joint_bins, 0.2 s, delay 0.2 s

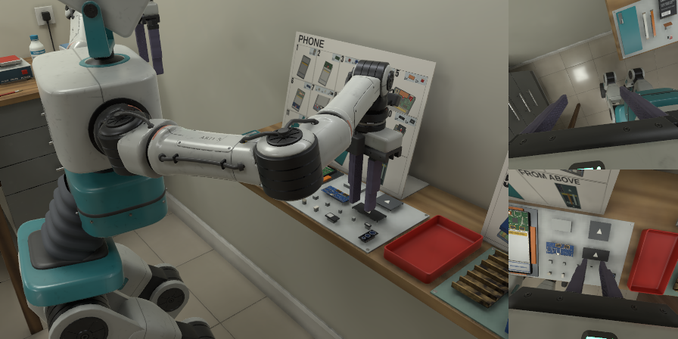R joints 103 62 -94 95 -83 96 -156, 469 -358 42, 0 0 -100, 17 -99 0, 30. L joints 150 69 -97 127 -41 114 -113, 235 281 218, 0 0 -100, 0 -100 0, 128. Torso joints 210. Base. Camera -88 -1009 569, 38 79 -47, 89 -45 -4

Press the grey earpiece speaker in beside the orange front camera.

126 130 128 126 126 126 124 61 128 128 128 128 128 128 128 255 128 128 128 128
